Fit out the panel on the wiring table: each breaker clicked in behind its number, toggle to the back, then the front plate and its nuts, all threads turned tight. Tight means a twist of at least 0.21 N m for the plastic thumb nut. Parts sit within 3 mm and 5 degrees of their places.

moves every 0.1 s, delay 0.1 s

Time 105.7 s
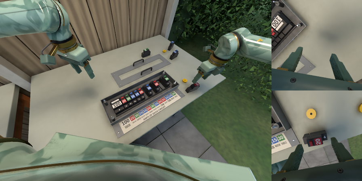C556 R589603337500600500592500540066e621535273 L439577326501600501408500538066e379524290 E509556

L441491505499488501500
L447492505500491501500
L457494504500494501500
L476497502500496501500
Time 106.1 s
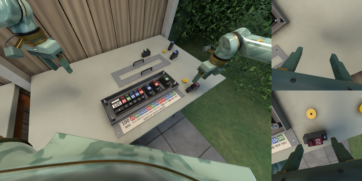C556 R589603337500600500592500540066e621535273 L415574329501600500403501523066e369529275 E509556

L492499501
hold
hold
hold
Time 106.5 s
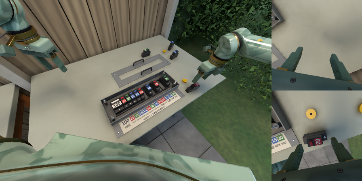C556 R589603337500600500592500540066e621535273 L411573329500600500402500521066e368531272 E509556

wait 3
L499500499
hold
L500500500
hold
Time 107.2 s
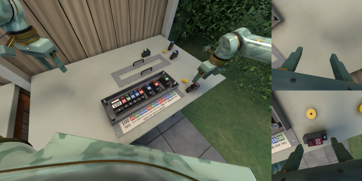C556 R589603337500600500592500540066e621535273 L411573329500600500402500521066e367531272 E509556

R499507497500501500500
R497519493500502500500
R497527492
R499527496500501500500
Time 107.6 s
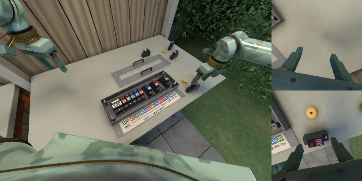C556 R589607336500600500592500539066e622537273 L411573329500600500402500521066e368531272 E509556

R500520499
R500509499
R500502499
hold
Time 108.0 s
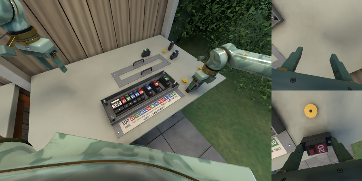C556 R588615335500600500593500538066e621542273 L411573329500600500402500521066e368531272 E509556

R500499500500500500465
hold
hold
hold
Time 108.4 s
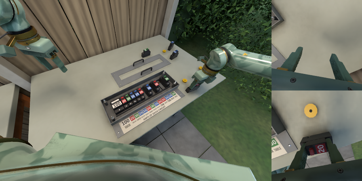C556 R588615335500600500593500538043e621542273 L411573329500600500402500521066e368531272 E509556

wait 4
R500499499
hold
hold
R500483500
R500466500
R500453499
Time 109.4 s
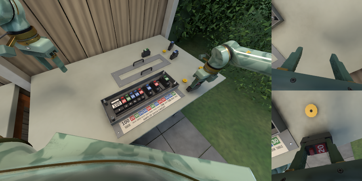C557 R588610335500600500593500538043e622540272 L411573329500600500402500521066e367531272 E509556

R497447499500503500500
R486449499499512501500
R471457499499521501500
R455475500500529500500
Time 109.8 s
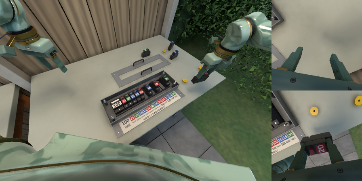C556 R584589335499600500597501526043e622531272 L411573329500600500402500521066e367531272 E509556

R444491500500535500500e478496525
R439499500500539500500
R439499500500541500500
R440500499500541501500
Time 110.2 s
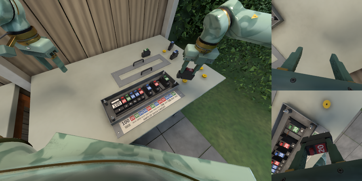C556 R560585334501600500596499472043e613528282 L411573329500600500402500521066e368531272 E509556

R440500499500539501500
R441500500500535500500
R443501500501530500500
R457510499501521501500
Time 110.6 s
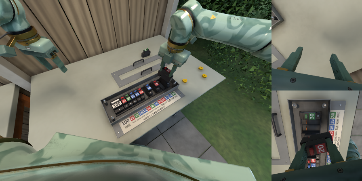C556 R534585334501600500566499425043e596531294 L411573329500600500402500521066e368531272 E509556

R474518499500512501500
R489519499 L501499499
R497514500500501500500
R500506500
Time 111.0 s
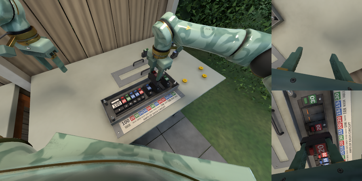C556 R524592334500600500553500415043e586537298 L411573329500600500402500521066e368531272 E509556

hold
R501500499
hold
hold
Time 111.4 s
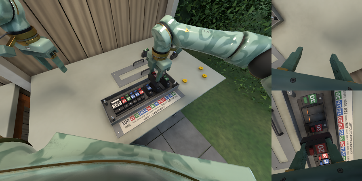C556 R524594334501600500553500415043e586538299 L411573329500600500402500521066e368531272 E509556

hold
R499504497500501500500
R497510495500502500500
R498515496
R500518499
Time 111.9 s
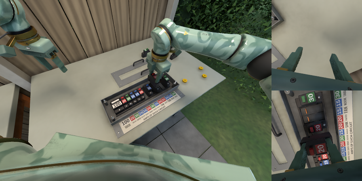C556 R523596333501600500552499415043e586540299 L411573329500600500402500521066e368531272 E509556

R500523500
R500524499
R500522499
R500517499
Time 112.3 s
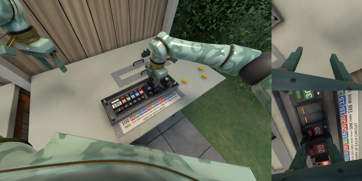C556 R523606333501600500552499415043e586546298 L411573329500600500402500521066e368531272 E509556

R500513500
R500512500
R500511500
R500511499
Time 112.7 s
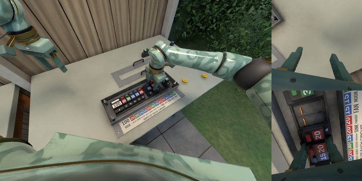C556 R523613333501600500552499415043e585550298 L411573329500600500402500521066e368531272 E509556

R500510499
R500512499
hold
R501510500
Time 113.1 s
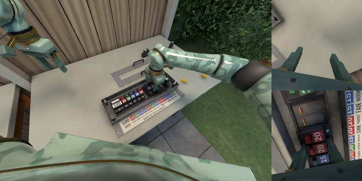C556 R523615333501600500552500414043e585551299 L411573329500600500402500521066e368531272 E509556

R501505500
R501499499
R501498499
hold
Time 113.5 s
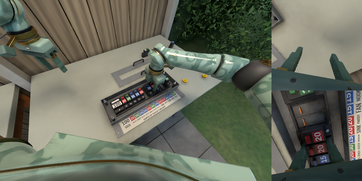C557 R523614332501600500552500414043e585551298 L411573329500600500402500521066e368531272 E509556

hold
hold
hold
R501498500500500501523
hold
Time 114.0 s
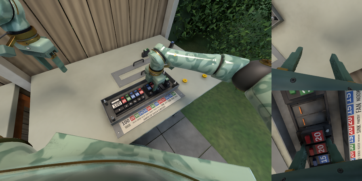C556 R523614333501600500552500414043e586551298 L411573329500600500402500521066e368531272 E509556

hold
R500499499500500500500
R499491499
R500476499
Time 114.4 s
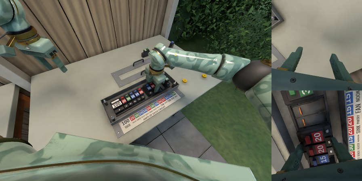C556 R523614333500600500552500414066e586551298 L411573329500600500402500521066e368531272 E509556

R506462502500497500500
R514452507500492500500
R527457514500488500500
R542472521500485500500
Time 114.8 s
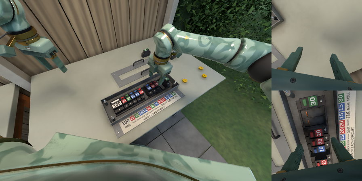C556 R527596335500600501559500419066e588541298 L411573329500600500402500521066e368531272 E509556

R552486526500483500500
R556493528500482500500
R556496528500481499500
R555497527500481499500
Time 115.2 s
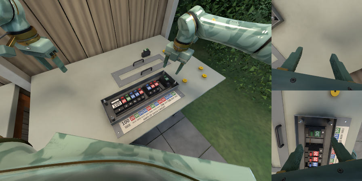C556 R550591347500600500578500437066e597533293 L411573329500600500402500521066e367531272 E509556

R555497527501482499500
R556497528501484499500
R551497526501487500500
R544497522501490499500
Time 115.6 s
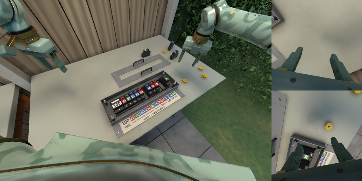C556 R574590359500600500591500458066e600531292 L411573329500600500402500521066e367531272 E509556

R530498515501494499500
R513499507
R502500501500499499500
hold
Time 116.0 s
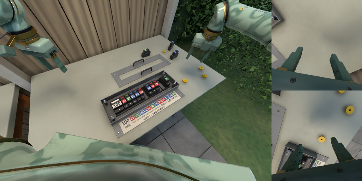C556 R584589364499600500594501466066e598531293 L411573329500600500402500521066e368531272 E509556

hold
B500498503
B502493510
B504486520
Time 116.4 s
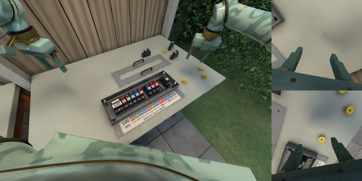C556 R584589364500600500594500466066e598531293 L411573329500600500402500521066e368531272 E509556

B506478531
B508470541
B511464550
B513459559
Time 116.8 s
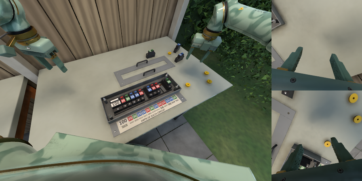C556 R584589364500600500594500466066e597531291 L411573329500600500402500521066e367531274 E509556

B514455565
B515451570
B517448574
B518445578
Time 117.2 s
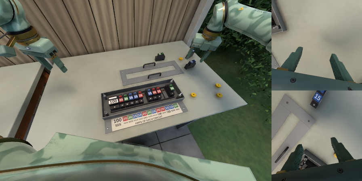C556 R584589364500600500594500466066e597531290 L411573329500600500402500521066e366531275 E509556

B518445579
B518446578
B517447575
B516449572
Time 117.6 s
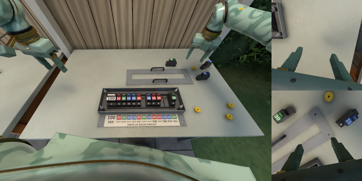C556 R584589364500600500594500466066e596531290 L411573329500600500402500521066e366531275 E509556

B514454566
B513458560
B511463553
B509469544
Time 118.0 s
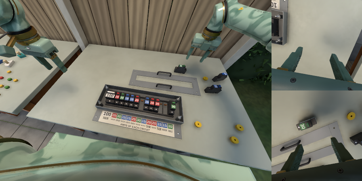C556 R584589364500600500594500466066e597531291 L411573329500600500402500521066e366531274 E509556

B507475534
B505483524
B503491513
hold
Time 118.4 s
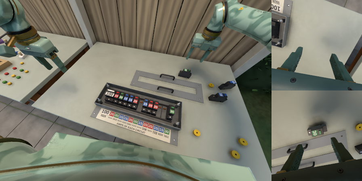C556 R584590364500600500594500466066e597531293 L411573329500600500402500521066e367531272 E509556

hold
hold
hold
hold
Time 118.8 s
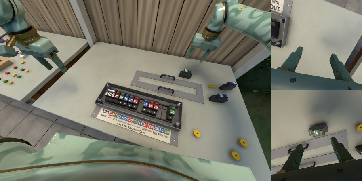C556 R584589364500600500594500466066e597531293 L411573329500600500402500521066e368531272 E509556

hold
hold
R498515503
R496531506500499500500
R495536507
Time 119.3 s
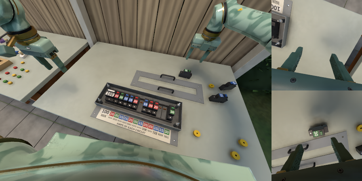C556 R584592365500600500594500466066e597532294 L411573329500600500402500521066e368531272 E509556

R496530506
R497517503501499500500
R499505500
hold
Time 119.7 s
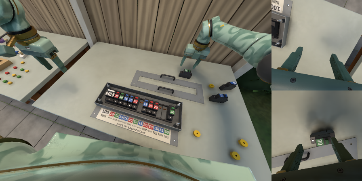C556 R582605367500600500594500467066e592540296 L411573329500600500402500521066e368531272 E509556

hold
R506509493500501500500
R511519487499501500500
R509525489
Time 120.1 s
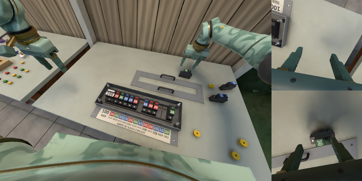C556 R583606366500600500594500467066e594541295 L411574329500600500402500521066e368531272 E509556

R503525496
R499516500
hold
hold
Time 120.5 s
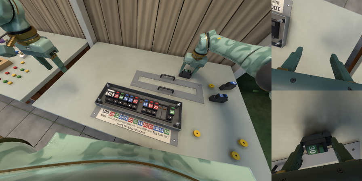C557 R585616364500600499594500467066e596546294 L411573329500600500402500521066e368531272 E509556

R501499499500500500465
hold
hold
hold
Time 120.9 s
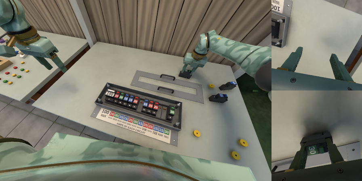C556 R585616364500600499594500467043e596546294 L411573329500600500402500521066e367531272 E509556

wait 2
R500483499
R500465499
R499450499500499500500
R496443496500496500500
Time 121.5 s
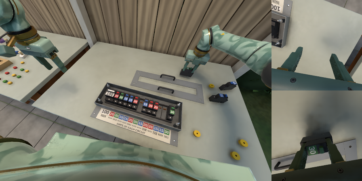C557 R585609364500600500594500467043e597541293 L411573329500600500402500521066e367531272 E509556

R483451487500489500500
R467465477500482500500
R456482469499476500500
R449494465499472501500
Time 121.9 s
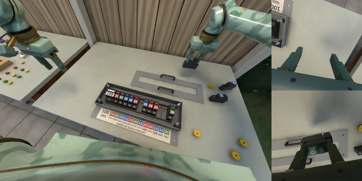C556 R578589359501600501598500482043e602529290 L411573329500600500402500521066e367531272 E509556

R446500463499470501500
R446500463499468500500
R446500463500466500500
R446500464500466501500
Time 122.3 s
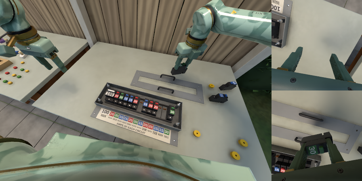C556 R555587343501600500596499527043e603526289 L411573329500600500402500521066e367531272 E509556

R446500464499466501500
R446500463499466500500
R446500463499468500500
R446500463500470501500
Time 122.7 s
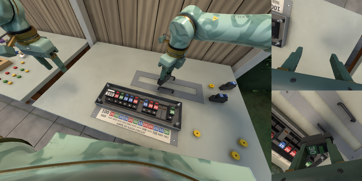C556 R533587327500600500571499570043e596525293 L411573329500600500402500521066e368531272 E509556

R447500464500473501500
R450502466499478500500
R461511474499484500500
R475519483500491501500
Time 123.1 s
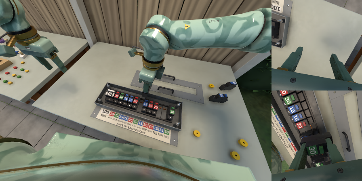C556 R510587312501600500538500593043e581523299 L411573329500600500402500521066e368531272 E509556

R489519491500496501500
R497514497
R499507499
hold
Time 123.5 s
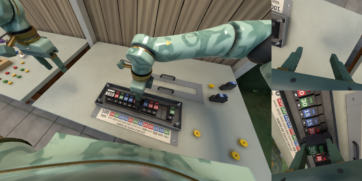C556 R504595307500600500529500596043e575528301 L411573329500600500402500521066e367531272 E509556

hold
hold
R505501498
R509503496499501500500
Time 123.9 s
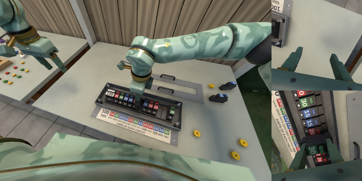C556 R504595307500600500529500596043e575528301 L411573329500600500402500521066e368531272 E509556

R507510496
R503517498500500500500
R501522499
R500524500
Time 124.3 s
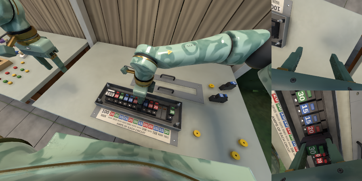C556 R506601306500600499530501595043e577531301 L411573329500600500402500521066e368531272 E509556

R500522500
R500517500
R500513499
R500512499
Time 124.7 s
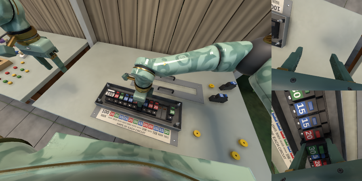C556 R506610306500600499530501595043e576537301 L411573329500600500402500521066e368531272 E509556

R500512499
R500511500
R501509500
R501510500
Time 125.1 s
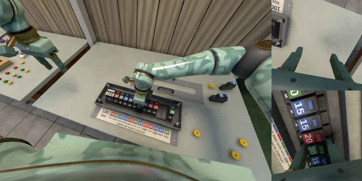C556 R506614306499600500530501595043e576540302 L411573329500600500402500521066e368531272 E509556

R501511500
R501510500
R501505500e501507500
R501499500
R501498500
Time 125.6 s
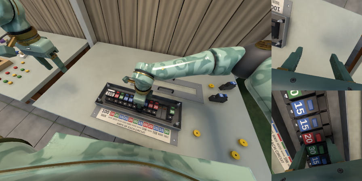C556 R506614306499600500530501595043e576541302 L411573329500600500402500521066e368531272 E509556

hold
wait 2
R500499500
hold
hold
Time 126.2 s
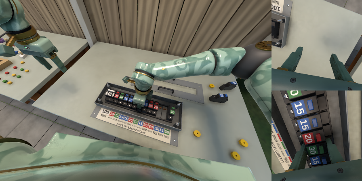C556 R506614306499600500530501595043e576541301 L411573329500600500402500521066e368531272 E509556

hold
R500500500500500500523
hold
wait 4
R501498499
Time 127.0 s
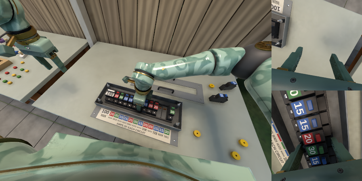C556 R506614306499600500530501595066e576541301 L411573329500600500402500521066e368531272 E509556

R501485499
R501469500500502500500
R513459501500507500500
R529458501500512500500
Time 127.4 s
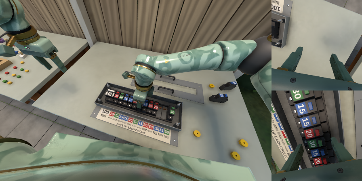C556 R507605306499600500532501595066e577536301 L411573329500600500402500521066e368531272 E509556

R545473503499516500500
R558492505499520500500
R564503505500522500500
R565505505500524499500
